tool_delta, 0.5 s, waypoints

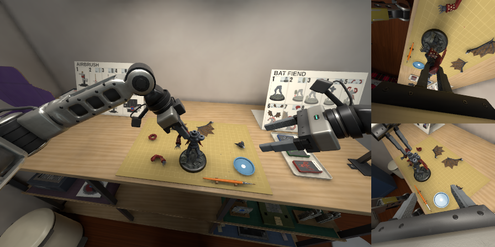R 233 254 244, -59 71 39, 55 0 84, 85. L -3 288 296, 47 88 7, -17 1 99, 20. Base. Head 0 40. Camera 453, 0 64 76, 100 0 0

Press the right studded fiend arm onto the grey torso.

L504500507500500500480 B500500500
